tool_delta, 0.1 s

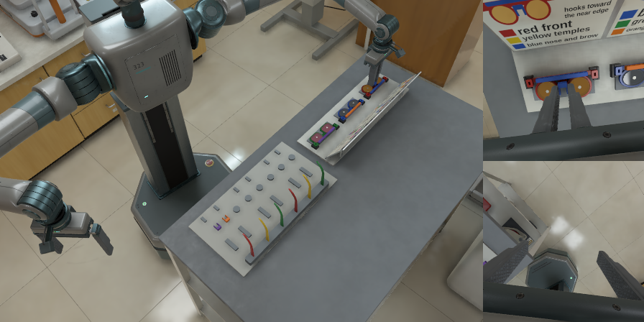R -489 1050 480, 0 100 0, -100 0 6, 128. L 444 1273 1275, 0 100 0, -69 0 -72, 16. Base. Camera 1316, -5 81 58, 100 7 0

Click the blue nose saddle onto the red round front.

R500500500500500500500 L500500507500500500484 B500500500
